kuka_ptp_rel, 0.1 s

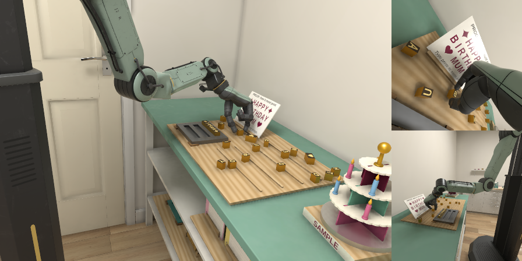R joints -7 17 80 -40 -76 30, 655 -69 40, -16 -38 -91, 88 -47 4, 14, tips 20 33 148, 20 80 150, 8 52 89, -13 48 79. Torso joints 716. Base. Camera -246 -674 452, 68 63 -38, 70 -71 6

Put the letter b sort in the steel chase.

PTP_REL {A1 0.00, A2 0.00, A3 -0.15, A4 -0.02, A5 0.11, A6 0.10}
GRIP(12.7)
SET_thumb({thumb_x 0.0, thumb_y 3.9, thumb_z -0.8})
SET_index({index_x 0.0, index_y -3.4, index_z -0.7})
